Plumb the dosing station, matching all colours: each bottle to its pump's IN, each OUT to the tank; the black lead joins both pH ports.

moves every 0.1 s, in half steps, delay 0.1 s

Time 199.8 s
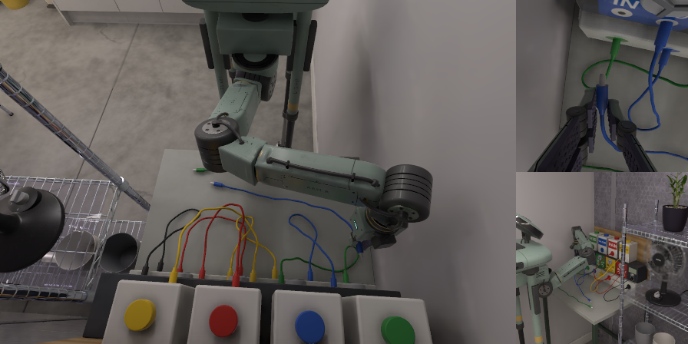C563 R554659283500600494400500494012e478622329

R497520458498520500500
R498522464498510500500
R498522462
R499514474
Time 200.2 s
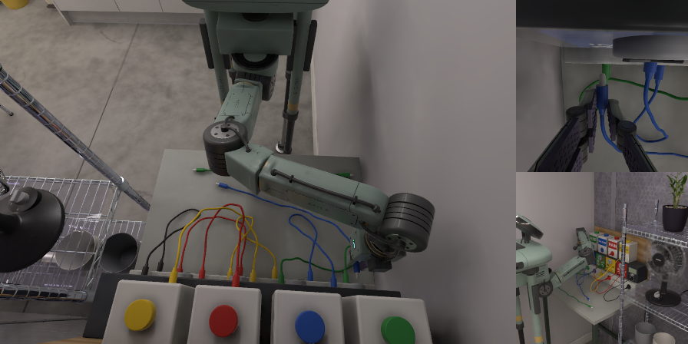C563 R553664275499600493400500504012e481624328

hold
R500500500
hold
R500500498
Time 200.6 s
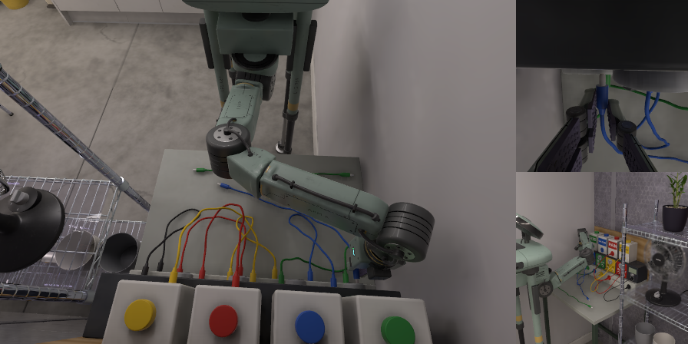C563 R553664273500600493400500504012e481625327

R499500490500502500500
R500500482
R500502482
R500502484498500500500
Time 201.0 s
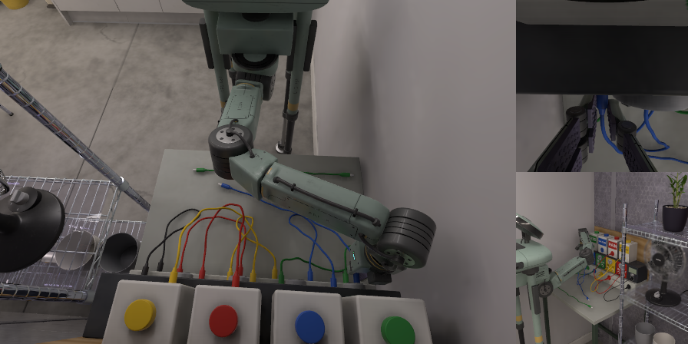C563 R553664270499600493400500505012e483625327

R498500484
R498500484496500500500
R496502478494500499500
R493504471492502499500
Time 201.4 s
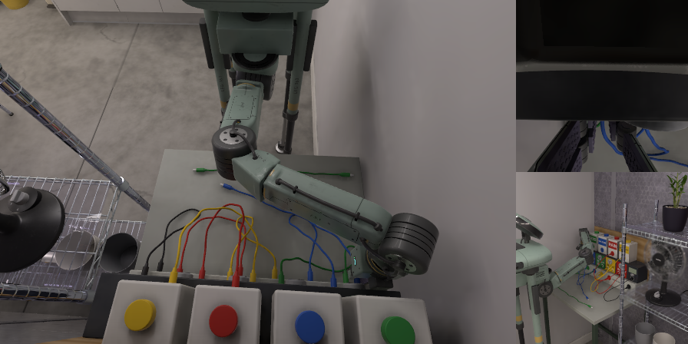C563 R553664269499600492400499505012e484626327

R490504467
R490504463
R490504465492502501500e502494502
R491504475
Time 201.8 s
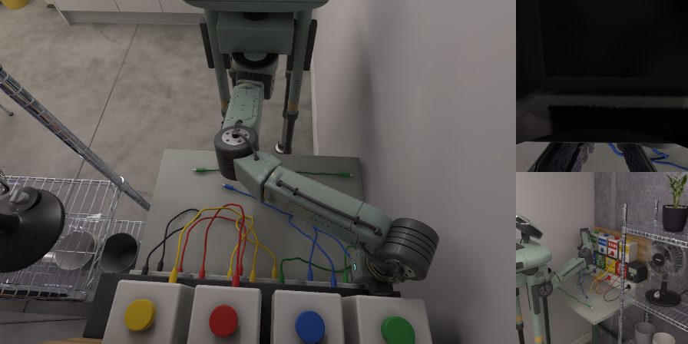C563 R553664267500600492400500504012e485627326

R495502489496502500500
R500500502500502500500
R501500506
hold
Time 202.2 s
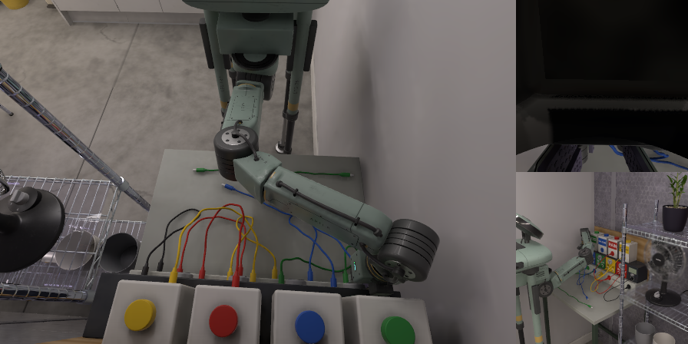C563 R553664267500600492400500504012e485626327

hold
R500498500500500500500
hold
hold
hold
R500500500
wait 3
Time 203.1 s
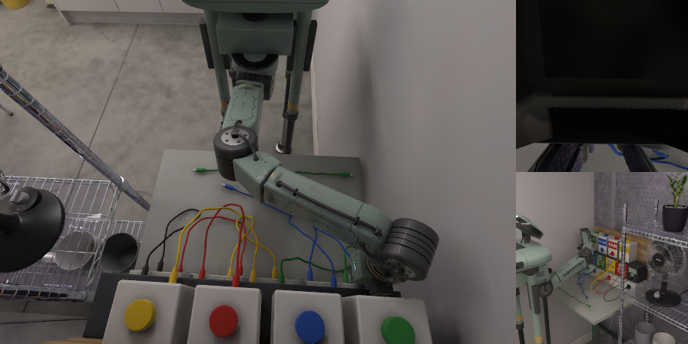C563 R553664267500600492400500504012e485626327

R500500500500500500510
hold
hold
R500500500
hold
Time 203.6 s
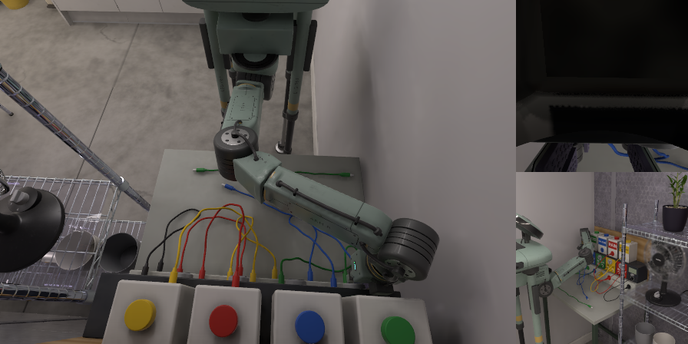C563 R553664267500600492400500504022e485626327

R502490514500498500500
R502476536502492500500
R503468566502478500500
R506472590500460500500e457482513
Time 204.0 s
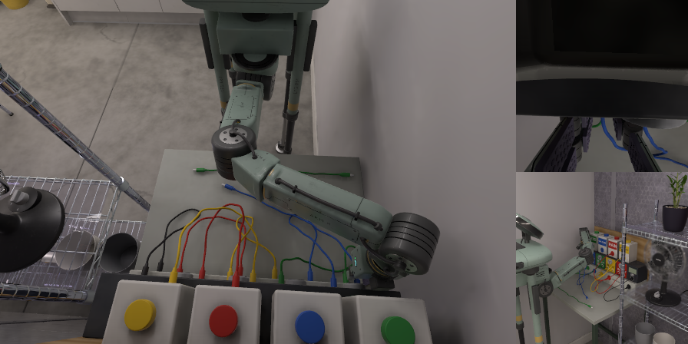C563 R554662270500600492400500502022e484625327

R509480596500450500500e453486515
R510488591500452500500e465492510
R510498573502460500500e478500504
R510504553502470502500
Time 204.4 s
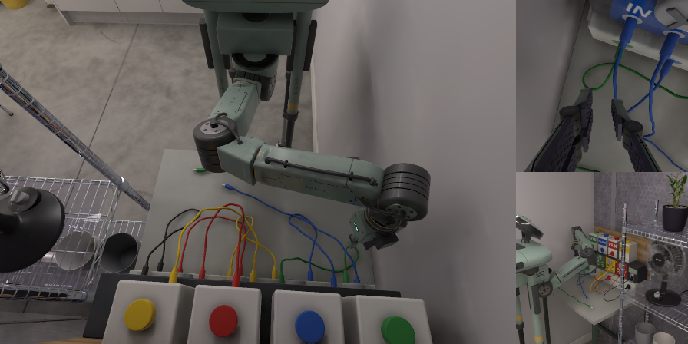C563 R555658291503600492405500468022e474622330

R512510553502470502500
R516516571502462500500
R514518573502462500500
R510516555502470500500e492508499
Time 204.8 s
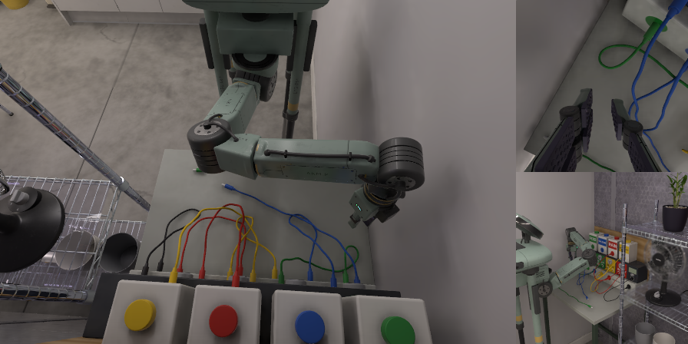C563 R558660304504600493417500445022e471625330

R512518551502470500500
R513522559500466500500
R516526569500462500500
R513524565502464500500
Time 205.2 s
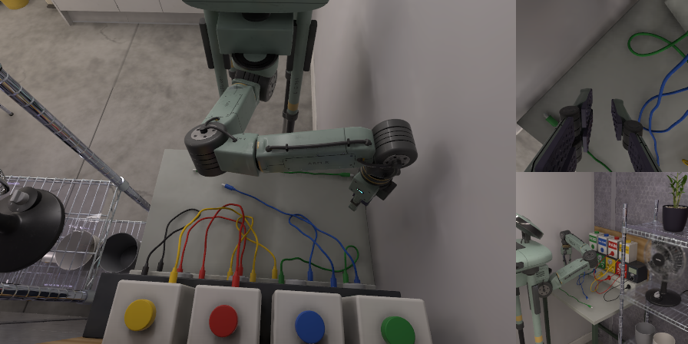C563 R561664316505600494432499427022e471628329

R513522559502468500500e504510496
R512518551502472500500
R512520557500468500500
R514526571500460500500
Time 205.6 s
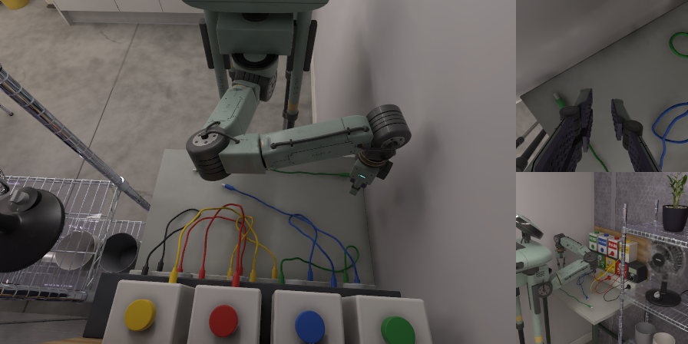C563 R563668327506600496449500414022e471629328

R514526569502460500500
R512520553502468500500
R509522545502474500500
R510530549500470500500e515514492
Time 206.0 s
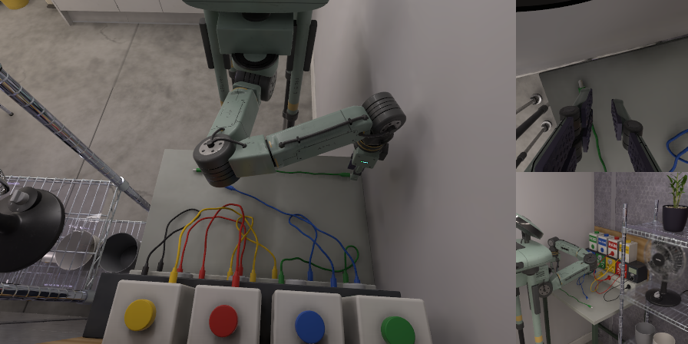C563 R566673340507600498473500404022e475633326

R508534539500474500500e513512494
R504532520500482500500
R500522504502490500500
R500510500
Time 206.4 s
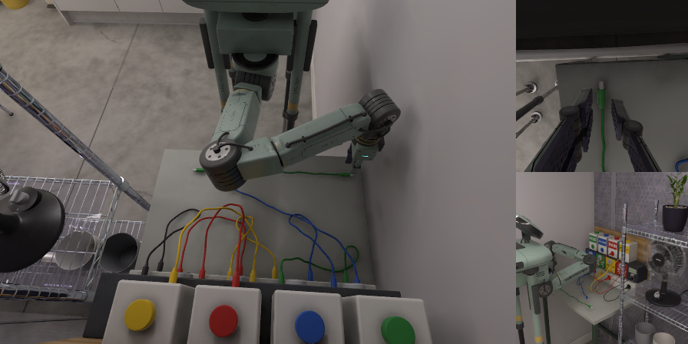C563 R567680348508600499491499400022e477636325

hold
hold
R486520502
R472540503
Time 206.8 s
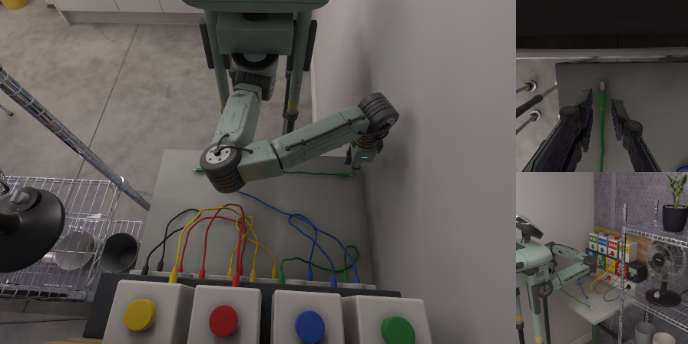C563 R567681348508600500493500400022e476639324

R472550501
R484544502
R492536501
R498528500
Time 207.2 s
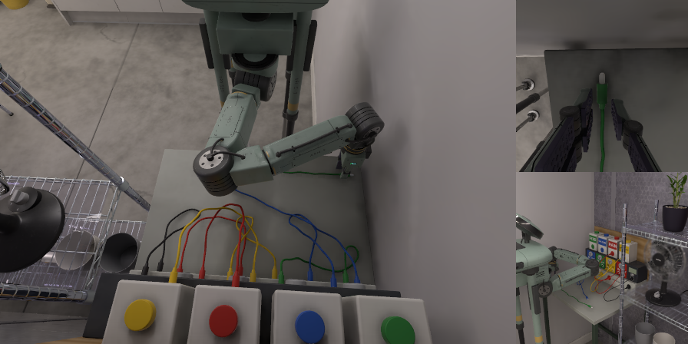C563 R563690349508600500493500400022e472643324

R500516500
R500506500
R500502500500500500478
hold
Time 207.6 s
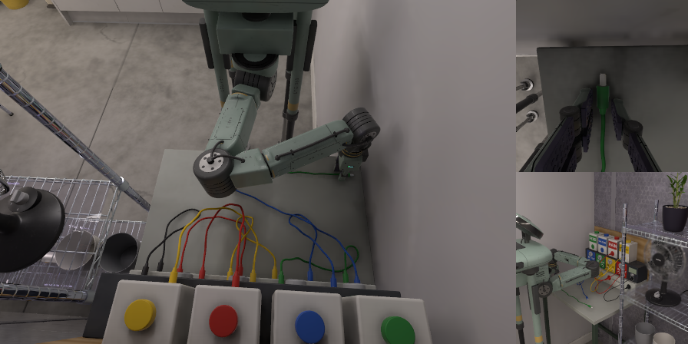C563 R562694349508600500493500400022e472645324

hold
hold
hold
hold
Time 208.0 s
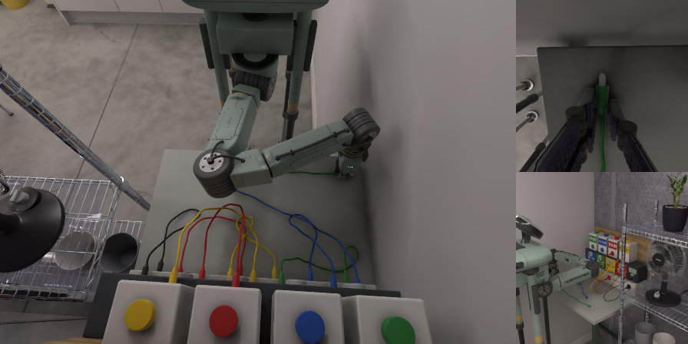C563 R562694349508600500492500400013e472646324

hold
hold
hold
hold
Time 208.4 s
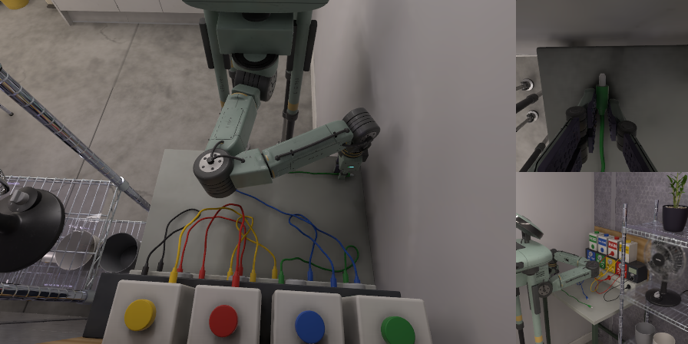C563 R562694349508600500492500400012e472646324

R500476500498502500500e498480502
R500452500498504500500e500468504
R500448500500510500500e500470504
R500456498502516500500e501470506
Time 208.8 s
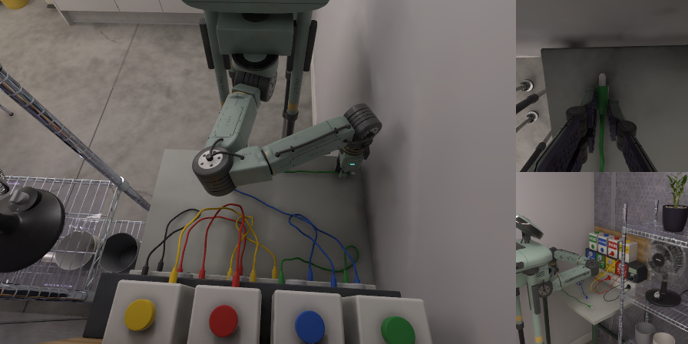C563 R562689349508600499491499400012e472642325

R495446489500524500500
R485432477500534500500
R473418459500544500500
R466416443500550500500
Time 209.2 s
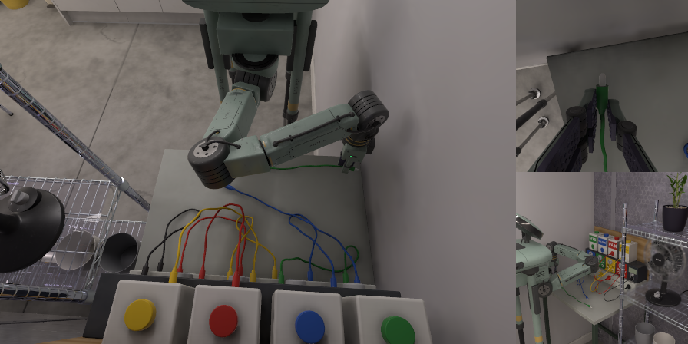C563 R561677346508600498474500404012e470635327

R456422430500552502500
R453436425500550502500e459462529
R458458432500542500500e464474524
R468482447500532500500e474486517
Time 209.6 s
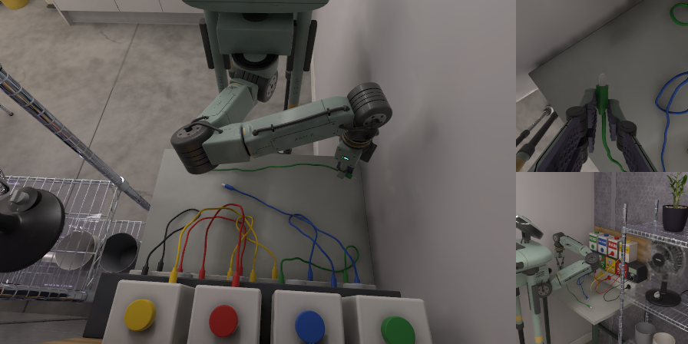C563 R551659331506600495437500422012e460625333

R473496453498526502500
R470498451498526502500
R463498440498532500500
R456498432500536500500
